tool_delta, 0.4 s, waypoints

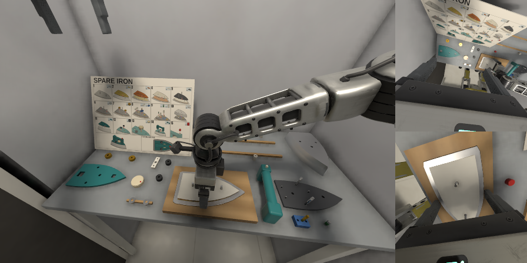R 22 378 218, 0 100 0, 12 0 99, 105. L -261 -3 370, 0 100 0, 100 0 -9, 110. Base. Camera 413, 0 61 79, 100 0 0

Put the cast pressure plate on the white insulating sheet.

R500500482 B500500500
